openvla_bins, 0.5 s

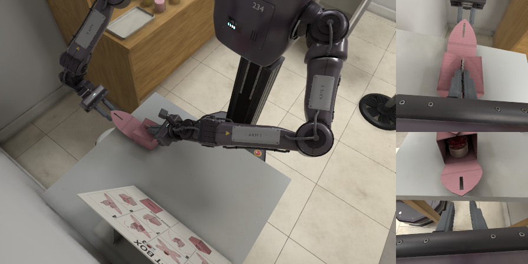R -349 -68 1094, 63 68 37, -50 73 -47, 26. L -169 -9 999, -73 -2 69, 48 -74 48, 2. Base. Camera 938, 6 -52 -85

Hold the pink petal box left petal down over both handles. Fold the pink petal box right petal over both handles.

136 123 113 128 128 128 52 128 128 128 128 128 128 0 128 128 128
